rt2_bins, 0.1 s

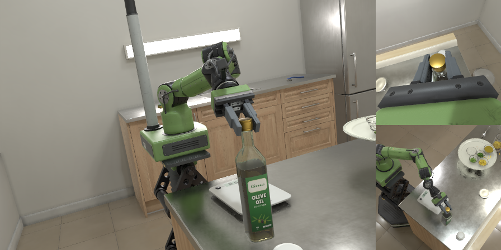R -6 -681 276, -12 -86 -50, -99 13 0, 32. Camera -331 -1328 460, 28 94 -22, 94 -31 -16

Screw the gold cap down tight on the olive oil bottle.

0 127 128 127 129 127 106 255
